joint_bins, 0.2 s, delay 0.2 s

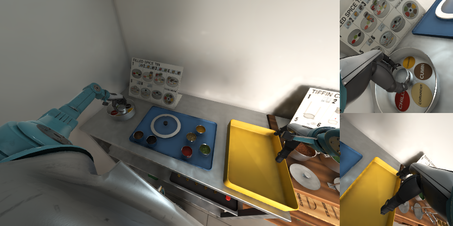R joints 46 29 -34 119 28 -104 43, 488 -179 224, 0 0 -100, 100 0 0, 96, tips 15 -12 123, 21 106 124, 4 106 125. L joints 12 58 6 53 82 -55 -47, 413 651 47, 0 0 -100, -100 5 0, 36, tips 15 -11 124, 15 -78 125, 6 -45 63. Torso joints 393. Base. Head 33 46. Camera 109 44 600, 58 38 -72, 54 -84 0

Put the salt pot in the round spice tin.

128 128 128 128 128 128 128 255 128 128 128 128 128 128 128 128 128 126 130 129 132 128 127 132 114 128 128 128 128 126 128 128 128 130 128 128 128 128 128 128
